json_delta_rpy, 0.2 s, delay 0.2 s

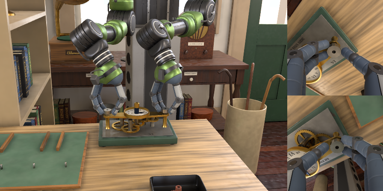R 400 -352 94, 0 -1 -100, -63 -77 1, 22, tips 0 -20 145, 12 20 147, -12 19 147. L 443 -176 95, -1 -1 -100, 86 50 -1, 21, tips 0 20 145, 12 -19 147, -12 -19 147. Base. Camera 1265 -558 441, -89 33 -32, 34 94 2

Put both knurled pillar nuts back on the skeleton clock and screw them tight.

{"right": {"rotation": {"roll": 0.0, "pitch": -0.1, "yaw": -8.9}, "grip": 0.13, "index": {"index_x": 0.0, "index_y": -0.8, "index_z": -0.7}, "middle": {"middle_x": 0.0, "middle_y": -0.2, "middle_z": -0.2}}, "left": {"position": {"x": 0.6, "y": 0.3, "z": -0.5}, "rotation": {"roll": 0.0, "pitch": -0.2, "yaw": -8.9}, "grip": 0.02, "thumb": {"thumb_x": 0.0, "thumb_y": -1.2, "thumb_z": -1.6}, "index": {"index_x": 0.0, "index_y": 1.9, "index_z": -1.1}}}
